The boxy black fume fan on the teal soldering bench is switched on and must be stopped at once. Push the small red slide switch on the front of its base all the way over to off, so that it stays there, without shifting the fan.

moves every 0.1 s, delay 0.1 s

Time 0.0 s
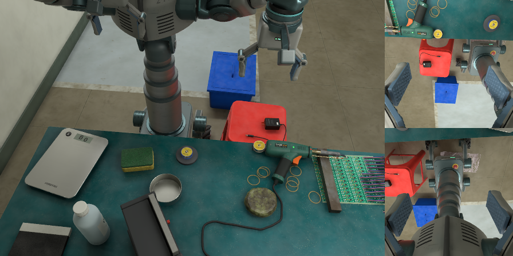C552 R457605408501600500400501509096e378567415 L540607372500600500400500509096e590575432

R499499501 L499498501
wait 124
R501499492497498499476 L493500497498504499476e497502493
R503499481494497499460 L485501491496508499460e494503486
R506501465493496499460 L475507483494511498460
R509503453492495499460 L469513477493513498460
R510505447491494498460 L467520476493514498460
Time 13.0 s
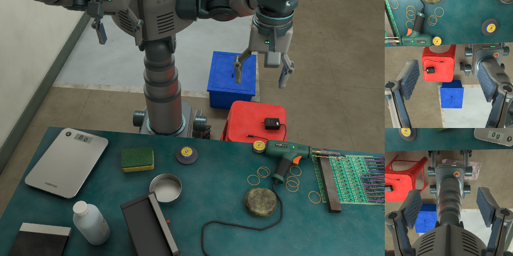C552 R458605400502600494400502505065e380568413 L535608368501600495402502519069e587575428

R511505446490494498460e513509490 L467523477493514498460
R511506447489495498471 L468525479493514498471
R511506448489495498500 L470527480493514498500
R510508448490494498500 L472529481493514499500e486505481
R511509447490494498500 L473531481493514499500e486506482
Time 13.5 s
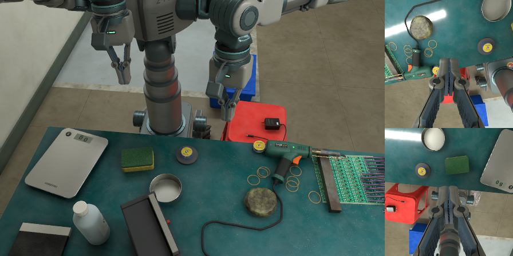C552 R464609371506597478400505495000e387574407 L518622355503599483410510543000e578575416

R511510448489494498500 L475533482493514498500e487509482
R511511448489494498500 L475535483493515498500e487512481
R510512448489494498500 L477536484492515498500e488513482
R510513449490495498500 L479537486492514499500e489515483
R511514449490495498500 L480538488493514499500e489516483
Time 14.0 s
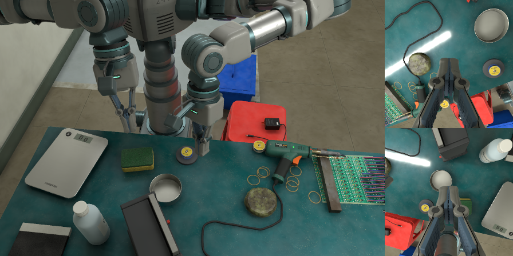C552 R470615342512592463402506483000e396581401 L505641345500596471425519563000e571579407

R511516450489494498500 L482539489493514498500
R510519452489494498500 L484541490493514498500
R510522454489494498500 L486542491493514498500
R509523459489494498500 L488538493493514498500
R507523468490495498500 L491533496493514499500
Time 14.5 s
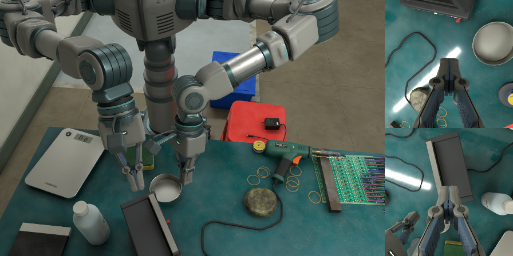C552 R476625315519584450404505472000e408592397 L496663338494592461444530577000e566589399

R504519481491496498500 L494524498494512499500
R502513490493496498500 L497515499495509499500e499508497
R500506497 L498506501497505499500
R499501501498499499500
hold
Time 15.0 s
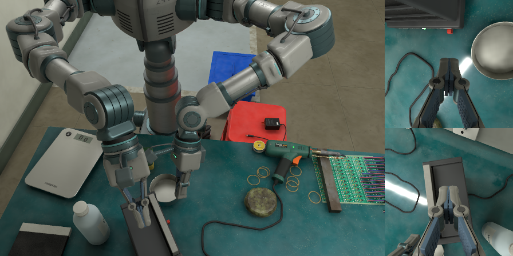C552 R479635304524577441406503465000e410600395 L493675337488588454459538583000e565594396

hold
hold
hold
R499498502
R498497503 L499497502
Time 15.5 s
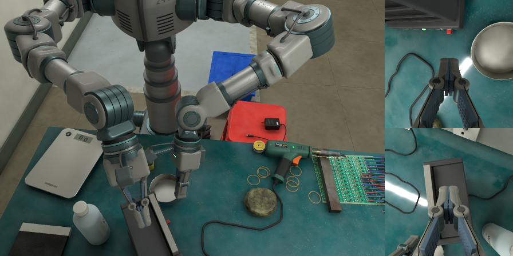C552 R479635304525577441406503465000e410600395 L493675337488588454460538583000e565594396

hold
hold
hold
hold
hold
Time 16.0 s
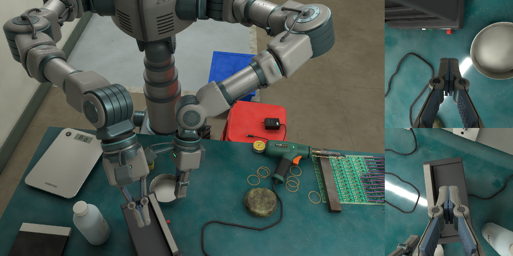C552 R478634304525577441406503465000e409600395 L493675337488588454460538583000e565594397

hold
hold
hold
hold
hold
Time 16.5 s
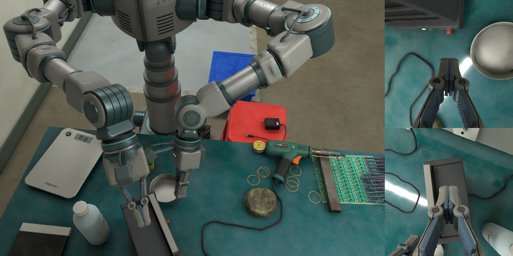C552 R478634304525577441406503465000e409600395 L493675337488588454460538583000e565594397

hold
hold
hold
hold
hold
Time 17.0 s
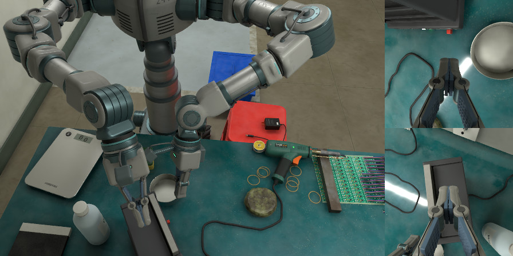C552 R478634304525577441406503465000e409600395 L493675337488588454460538583000e565594396

hold
hold
hold
hold
hold
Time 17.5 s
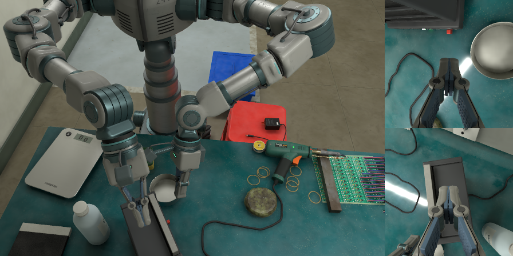C552 R478634304525577441406503465000e409600395 L493675337488588454460538583000e565594396

hold
hold
hold
hold
hold
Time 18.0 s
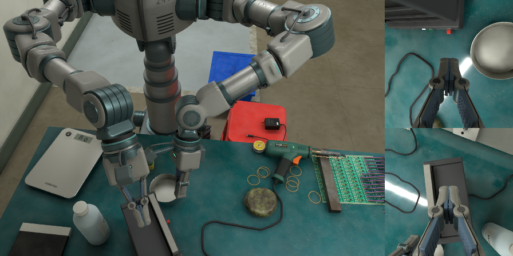C552 R478634304525577441406503465000e409600395 L493675337488588454460538583000e565594396

hold
R499505501 L494504497
R500513500 L488511492500499500500
R500520500 L484519489
R499522500 L483524488
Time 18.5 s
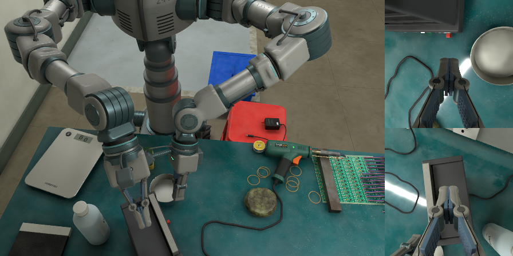C552 R478636304525577441406503465000e410601395 L491676336488588454459538583000e562596394

R499519501 L487526490499499500500
R499514501 L492524494
R499510502 L496518497
R499510502 L499511497
R499514502 L501506496
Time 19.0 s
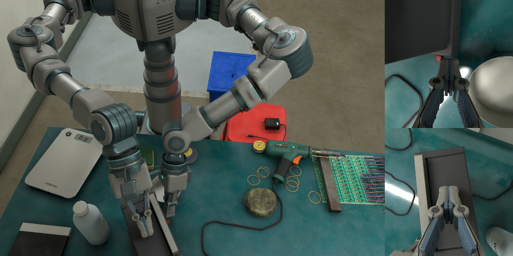C552 R479646303525576440406503465000e409606394 L485690330489588453458538582000e554604389

R499517502 L503502494
R499519502 L504501492
R499520502 L506501489
L507501486
L508501484
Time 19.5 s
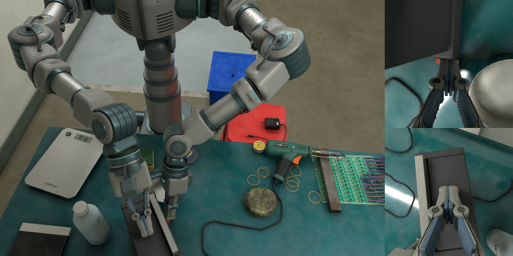C552 R478646304526574437406503465000e409607394 L485692329488588454459538583000e554605389

L505501490
L504501493
hold
hold
hold
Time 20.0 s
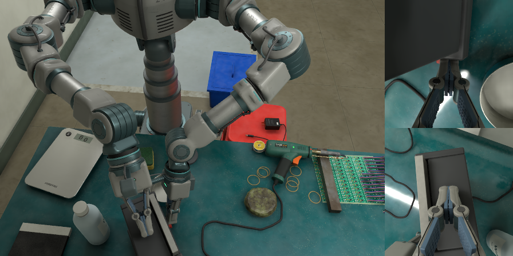C552 R478646304526574437406503465000e409607394 L487692326488588454459538583000e554606389

R499517502 L502500498
R499512502 L501497503
R499504502 L502488506
R499494502503500501540 L504476507500499500540
R498480505502500501540 L508465510500499500540
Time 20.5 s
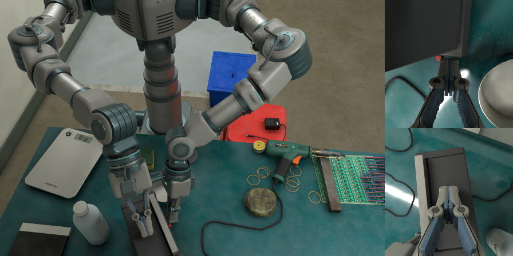C552 R479646303525575439406503465000e409606394 L487691327489588453458538582000e555605389

R496466508501500500540 L513461513500500500540
R494461514500500500540 L517461514500500500540e519478515
R492465517500501500540 L519464514500500499540
R492474517500500500540 L517471511501500499540
R494483514500500499538 L513480509501500500531
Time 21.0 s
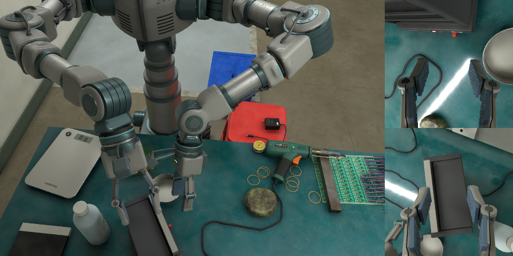C552 R477631308524577440406503465058e405597395 L495672332489587453458539582064e566593397

R496491508 L507489505
hold
hold
hold
hold
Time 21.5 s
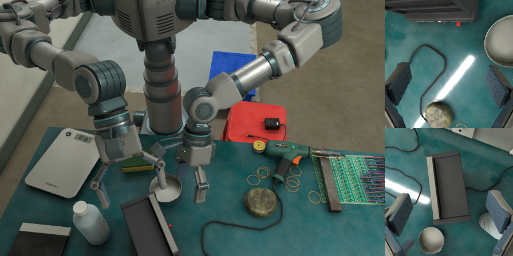C552 R475627311525576440406503465095e401594396 L499666334489588453457538582096e570591400

hold
R499499502
hold
hold
hold
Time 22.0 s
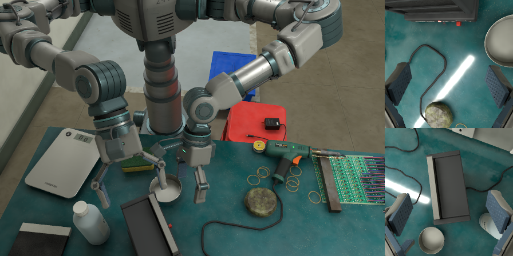C552 R475627311525576440406503465095e401594396 L499666334489588454457538582096e570591400

hold
hold
hold
hold
hold
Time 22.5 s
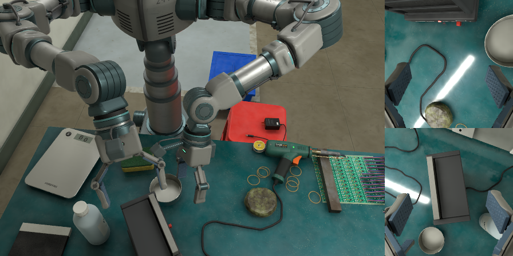C552 R475627311525576440406503465095e401594396 L499666334489588454457538582096e570591400

hold
hold
hold
hold
